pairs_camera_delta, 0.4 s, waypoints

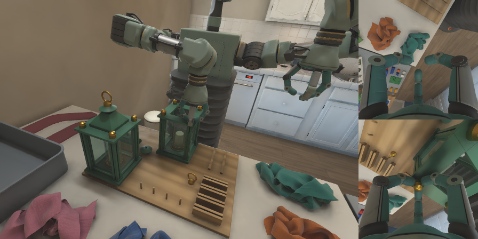R 44 10 642, -9 86 50, 18 -48 86, 15, tips 0 -16 132, 14 7 132, -13 8 132. L 368 -67 525, -9 86 50, -57 -46 68, 29, tips 0 23 133, 19 -11 133, -20 -11 133. Base. Camera 530, 9 -86 -50

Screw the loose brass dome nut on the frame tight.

R: position x=+1 y=-1 z=+0 rotation rx=-5.2 ry=+47.8 rz=+28.0 grip=-14 thumb thumb_x=+0 thumb_y=+3 thumb_z=-1 index index_x=-7 index_y=+1 index_z=-3 middle middle_x=+3 middle_y=-5 middle_z=-3 | L: position x=+0 y=+0 z=+0 grip=-1 thumb thumb_x=+0 thumb_y=+0 thumb_z=+0 index index_x=+0 index_y=+0 index_z=+0 middle middle_x=+0 middle_y=+0 middle_z=+0 | base forward=+0 left=+0 turn_left=+0.0
